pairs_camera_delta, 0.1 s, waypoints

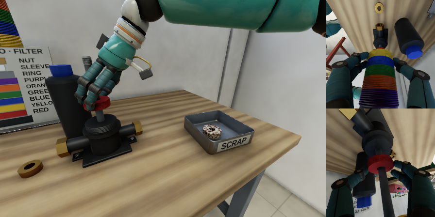R -161 -27 298, -57 77 28, -5 31 -95, 51, tips 0 -35 146, 12 36 147, -12 31 146. L -281 -120 200, 46 72 52, -38 -37 85, 51, tips 0 34 145, 12 -33 147, -12 -34 146. Base. Head -12 24. Camera 252, 0 -91 -41

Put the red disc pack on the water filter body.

R: position x=+1 y=+29 z=+13 rotation rx=+0.1 ry=+0.3 rz=+0.1 grip=-16 thumb thumb_x=+0 thumb_y=+3 thumb_z=+0 index index_x=+0 index_y=-4 index_z=+0 middle middle_x=+0 middle_y=+0 middle_z=+0 | L: position x=+1 y=-1 z=-1 rotation rx=+0.1 ry=-0.2 rz=-0.1 grip=-15 thumb thumb_x=+0 thumb_y=-19 thumb_z=-4 index index_x=+0 index_y=+15 index_z=-3 middle middle_x=+0 middle_y=+15 middle_z=-3 | base forward=+0 left=+0 turn_left=+0.0 | head pan=-0.6 tilt=-0.3
